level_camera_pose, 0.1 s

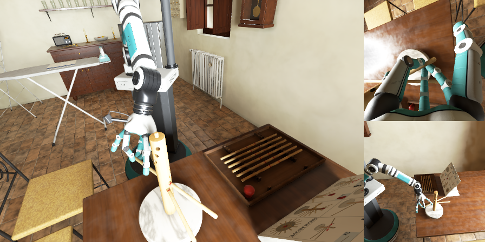R -179 404 418, -25 90 -36, 61 44 67, 5, tips 0 -11 146, 89 -29 145, 6 8 146, -6 8 146, -89 -29 145. Base. Camera 589, -4 55 84, 100 7 0
R455601355475590464561544567005t500500500i500500500m500500500r500500500l500500500 B500500500

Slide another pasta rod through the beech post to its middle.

R455601355475590463561544567000t500499500i500500499m500500499r499500500
